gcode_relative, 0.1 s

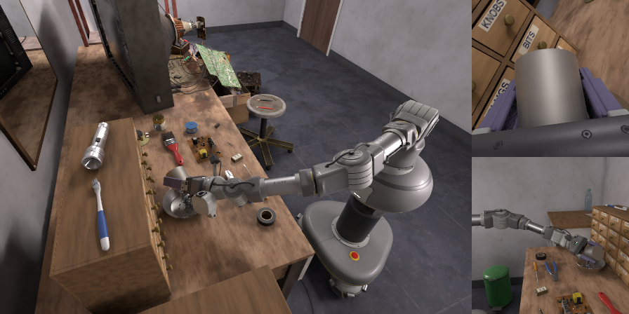R 847 -137 91, 71 -67 -21, -63 -48 -61, 71. Camera 875 462 742, -27 -67 -69, -93 35 3

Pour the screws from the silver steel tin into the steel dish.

G91 G1 X0.0 Y0.6 Z1.4 A-1.1 B0.0 C0.0 S61.0
